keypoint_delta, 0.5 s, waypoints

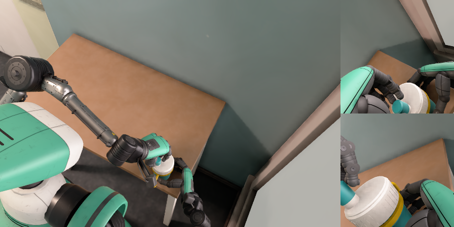R 30 969 350, -81 36 46, 49 -1 87, 62, tips 15 6 125, 21 84 125, 4 83 125, -12 81 121, -28 78 109. L 7 865 340, 0 100 0, -80 0 -60, 23, tips 15 -28 124, 21 -66 126, 3 -67 125, -12 -61 122, -28 -63 109. Base. Camera 1856, 5 86 51, 100 -5 0

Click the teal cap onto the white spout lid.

R509497496491501485507501513t500494500i500510500m500510500r500513500l500516498 L468458530471500478530500522t500518500i500481500m500481500r500477500l501478500 B500500500
